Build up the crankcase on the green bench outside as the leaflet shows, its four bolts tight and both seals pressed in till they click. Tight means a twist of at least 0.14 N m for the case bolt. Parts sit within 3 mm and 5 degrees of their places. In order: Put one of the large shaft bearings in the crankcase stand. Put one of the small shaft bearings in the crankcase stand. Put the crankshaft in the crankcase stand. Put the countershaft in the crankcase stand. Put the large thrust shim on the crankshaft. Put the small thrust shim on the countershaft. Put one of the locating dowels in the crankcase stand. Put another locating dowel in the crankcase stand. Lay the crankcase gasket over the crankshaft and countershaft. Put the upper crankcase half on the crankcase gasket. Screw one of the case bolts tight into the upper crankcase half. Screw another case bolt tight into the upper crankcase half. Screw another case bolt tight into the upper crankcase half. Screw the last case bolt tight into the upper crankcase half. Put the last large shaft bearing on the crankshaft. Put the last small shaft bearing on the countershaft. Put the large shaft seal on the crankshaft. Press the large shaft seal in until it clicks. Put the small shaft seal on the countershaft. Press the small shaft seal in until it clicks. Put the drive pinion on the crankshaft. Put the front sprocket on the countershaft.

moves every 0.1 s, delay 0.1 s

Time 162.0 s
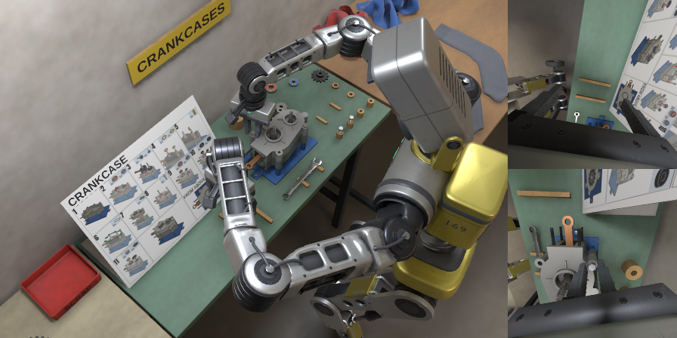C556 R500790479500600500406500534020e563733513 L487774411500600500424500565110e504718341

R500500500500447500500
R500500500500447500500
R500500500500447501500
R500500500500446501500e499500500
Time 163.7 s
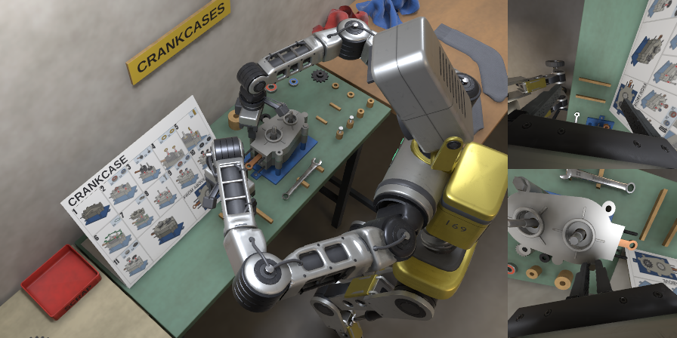C556 R500790479500600500472500404013e563735513 L487774411500600500424500565110e504718341

R500500500500552500500
R500500500500553500500e499498499
R500500500500554500500
R500500500500553500500
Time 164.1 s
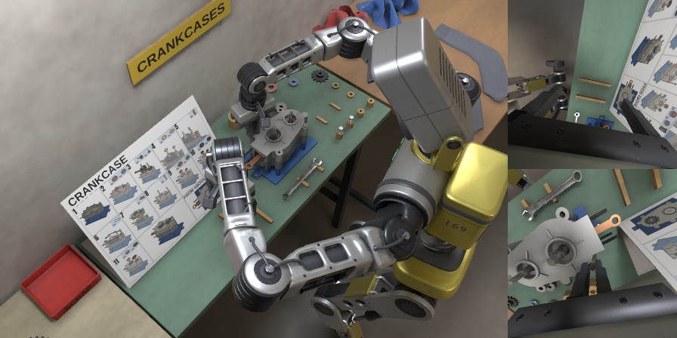C556 R500790479500600500412500452012e563734513 L487774411500600500424500565110e504718341

R500500500500553500500e499497499
R500500500500553500500
R500500500500553500500
R500500500500554500500e501496500
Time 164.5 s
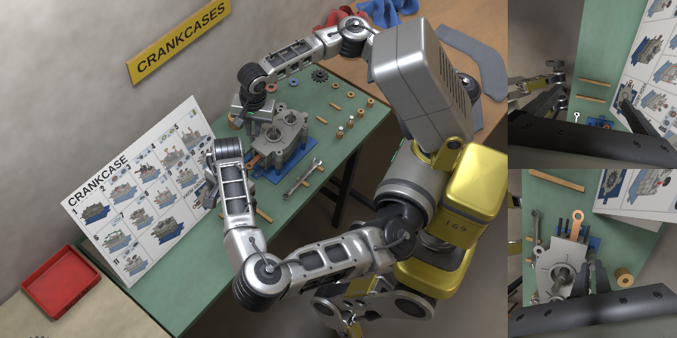C556 R500790479500600500404500530012e563733513 L487774411500600500424500565110e504718341

R500500500500554500500
R500500500500553500500
R500500500500553500500e501496500
R500500500500553500500
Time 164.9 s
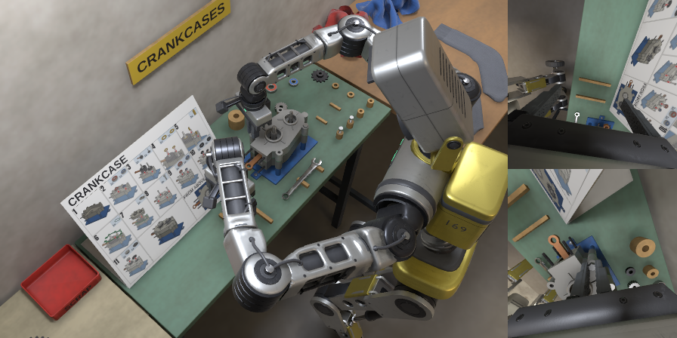C556 R500790479500600500455500590012e563733513 L487774411500600500424500565110e504718341

R499500500500553500500
R499500500500554500500e499496498
R499500500500554500500
R500500500500553500500
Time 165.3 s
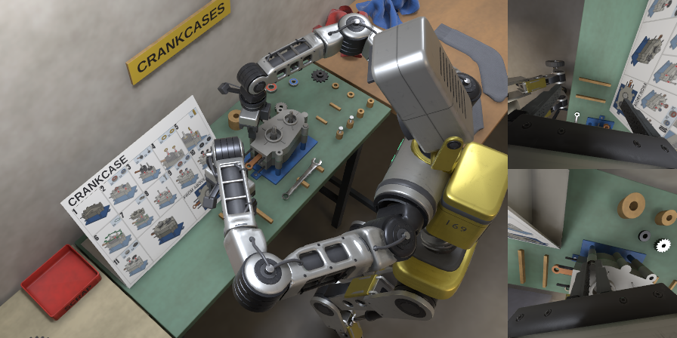C556 R500790479500600500534500594012e563731512 L487774411500600500424500565110e504718341

R500500500500553500500e501495500
R500500500500553500500
R500500500500553500500
R500500500500554500500e499495498
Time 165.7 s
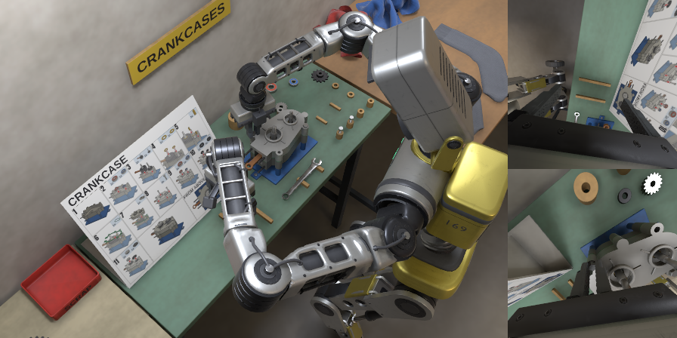C556 R500790478500600500591500541012e563729512 L487774411500600500424500565110e504718341

R500500500500554500500
R500499500500553500500
R500499501500553500500
R500499500500550500510e500493498
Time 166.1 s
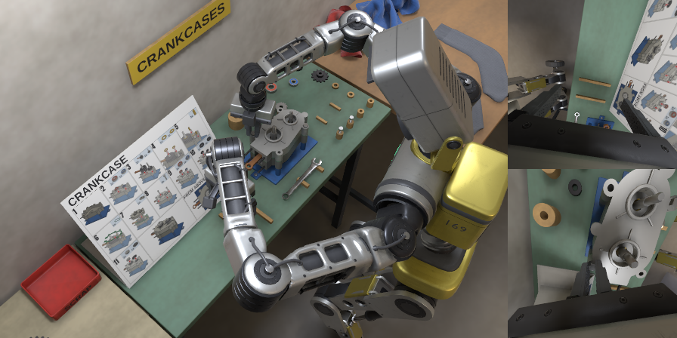C556 R500790478500600500593500463012e563728512 L487774411500600500424500565110e504718341

R500499500500531500508
R500499500500511500500
hold
R500501500500496500500
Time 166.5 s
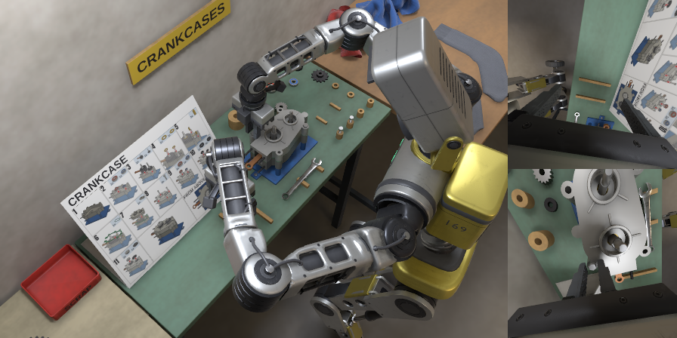C556 R500790479500600500572500431020e563726511 L487774411500600500424500565110e504718341

R500500500500477500500
R500500500500457500500
R500500501500449500500e500503501
R500500500500447500500
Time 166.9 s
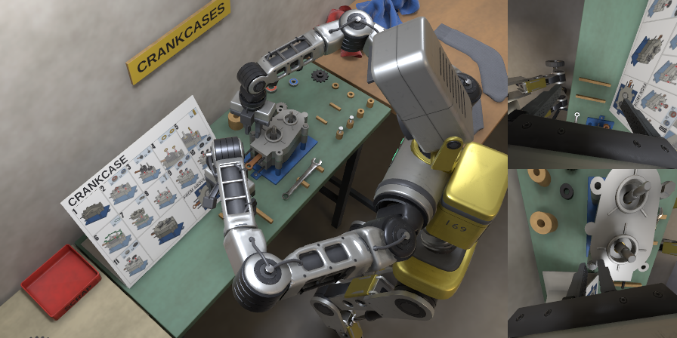C556 R500790478500600500594500467020e563727512 L487774411500600500424500565110e504718341

R500500500500446500500
R500501500500447500500
R500500500500447500500e500501500
R500500500500447500500
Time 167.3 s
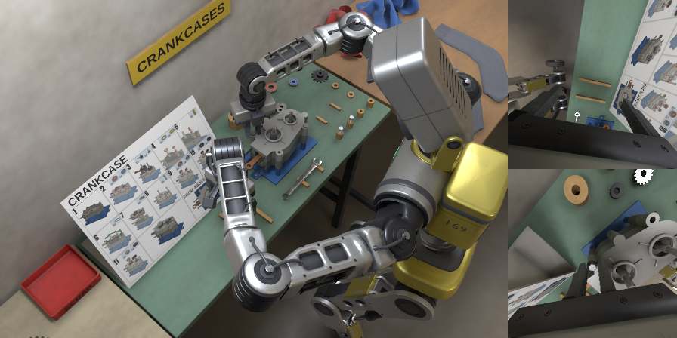C556 R500790479500600500589500545020e563730512 L487774411500600500424500565110e504718341

R500500500500447500500
R500500500500447500500
R500500500500446500500e500501500
R500500500500446500500
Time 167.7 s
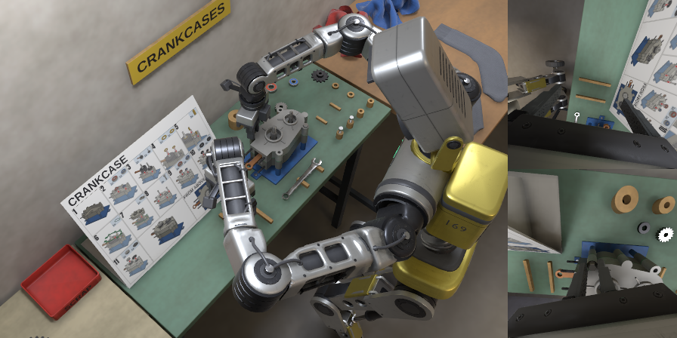C556 R500790479500600500529500596020e563731513 L487774411500600500424500565110e504718341

R500500500500447500500
R500500500500447500500
R500500500500447500500e500501500
R500500500500447500500
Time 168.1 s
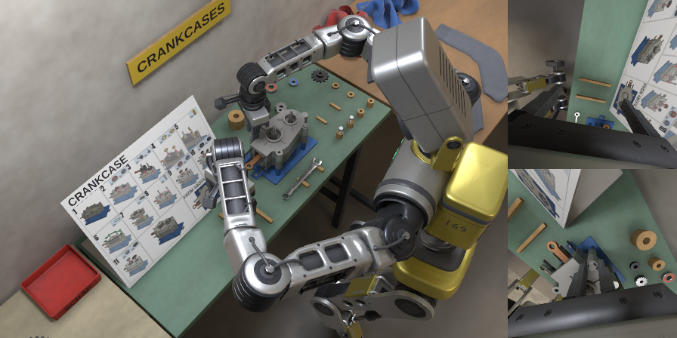C556 R500790479500600500451500587020e563733513 L487774411500600500424500565110e504718341

R500500500500446500500
R500500500500446500500e501502501
R500500500500447500500
R500500500500447500500
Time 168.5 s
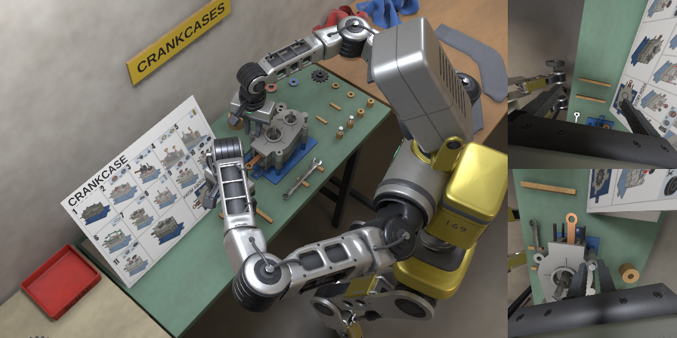C556 R500790479500600500403500525020e563733513 L487774411500600500424500565110e504718341

R500500500500447500500e500501500
R500500500500447500500
R500500500500447500500
R500501500500447500500e501502501
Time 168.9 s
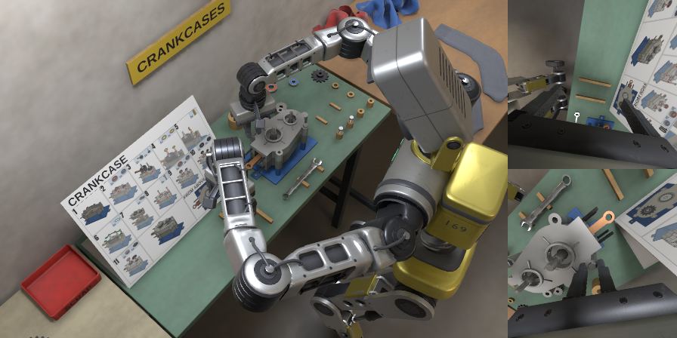C556 R500790479500600500415500448020e563734513 L487774411500600500424500565110e504718341

R500500500500446500500
R500499500500450500500
R500500500500469500500
hold
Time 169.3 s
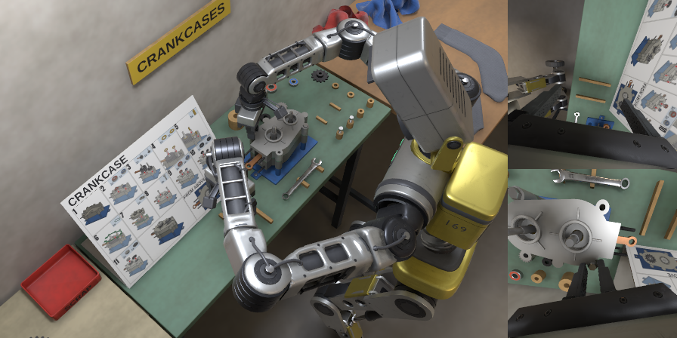C556 R500790479500600500473500404020e563735513 L487774411500600500424500565110e504718341

hold
R500500500500500500487
hold
hold
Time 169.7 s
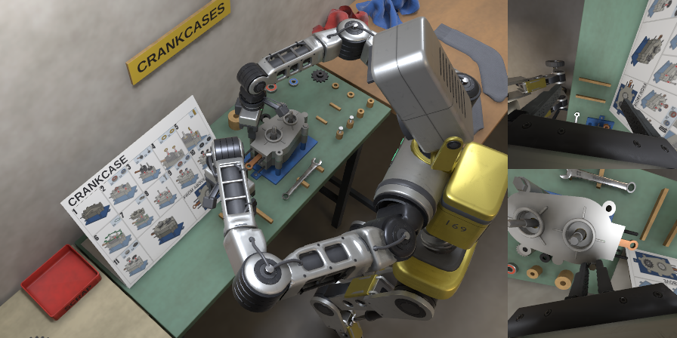C556 R500790479500600500477500403012e563736513 L487774411500600500424500565110e504718341

R500500500
hold
hold
R500500500500522500500e501495500
R500500500500545500500
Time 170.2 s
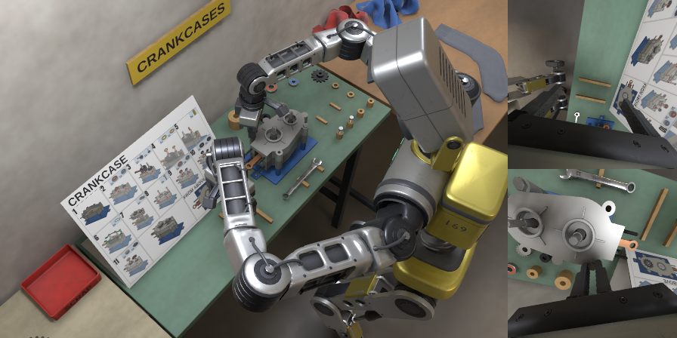C556 R500790479500600500476500403012e563736513 L487774411500600500424500565110e504718341

R500500500500553500500
R500500500500553500500
R500500500500553500500e499496499
R500500500500553500500
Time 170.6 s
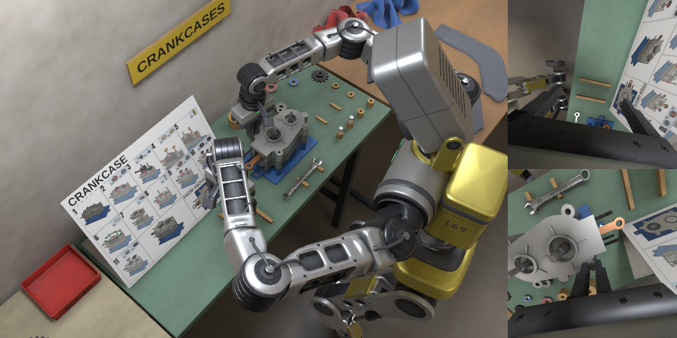C556 R500790479500600500418500443012e563735513 L487774411500600500424500565110e504718341

R500500500500553500500
R500500500500553500500
R500500500500554500500e501495500
R500500500500554500500
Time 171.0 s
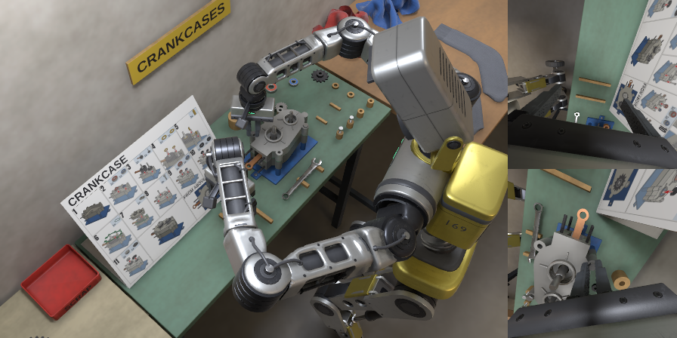C556 R500790479500600500402500520012e563734513 L487774411500600500424500565110e504718341

R500500500500553500500
R500500500500553500500
R500500500500553500500e499497499
R500500500500553500500
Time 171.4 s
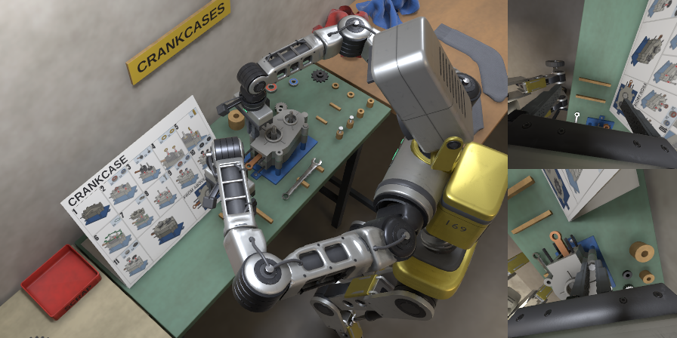C556 R500790479500600500447500585012e563733513 L487774411500600500424500565110e504718341

R500499500500553500500e500494499
R500499500500554500500
R500499500500554500500
R500499500500553500500
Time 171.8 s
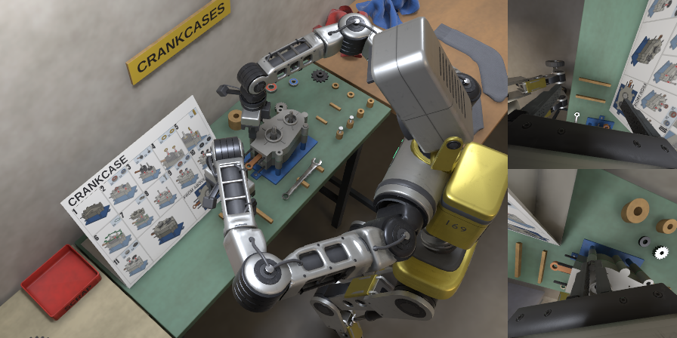C556 R500790479500600500524500597012e563731513 L487774411500600500424500565110e504718341

R500499500500553500500e500494499
R500499500500553500500
R500499500500553500500
R500499500500554500500e499495498
